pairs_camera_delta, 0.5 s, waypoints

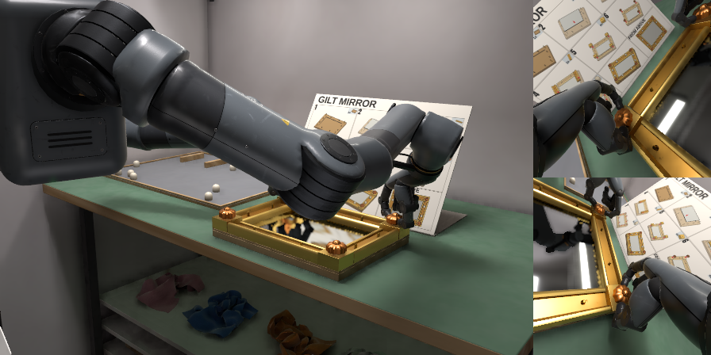R 265 94 1056, -1 97 25, -15 -25 96, 15, tips 17 25 107, 26 70 108, 6 44 70, -13 40 63. L 54 43 1240, 0 97 25, -90 11 -43, 16, tips 17 -24 107, 26 -69 108, 6 -44 70, -13 -41 62. Base. Camera 393, 1 -97 -25

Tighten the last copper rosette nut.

R: position x=+1 y=+0 z=-4 rotation rx=+0.1 ry=+55.1 rz=+13.7 grip=-15 thumb thumb_x=+2 thumb_y=+15 thumb_z=-5 index index_x=-1 index_y=-17 index_z=-7 middle middle_x=+0 middle_y=+0 middle_z=-6 ring ring_x=+0 ring_y=+1 ring_z=-5 | L: position x=+4 y=+0 z=-2 rotation rx=-0.6 ry=+55.2 rz=+14.2 grip=-15 thumb thumb_x=+3 thumb_y=-17 thumb_z=-6 index index_x=-1 index_y=+16 index_z=-7 middle middle_x=+0 middle_y=+0 middle_z=-5 ring ring_x=+0 ring_y=+0 ring_z=-4 | base forward=+0 left=+0 turn_left=+0.0
